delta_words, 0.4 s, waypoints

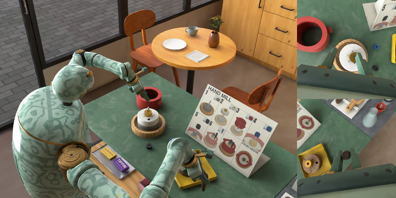R 226 1044 869, 55 83 4, 9 -1 -100, 21. L -13 1089 1475, 51 85 11, 26 -3 -97, 53. Base. Camera 2034, 0 60 80, 100 0 0

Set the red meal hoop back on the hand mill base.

R right 0 close 21 L left 23 down 36 away 144 tipnear 7 ccw 22 tipleft 11 B500500500
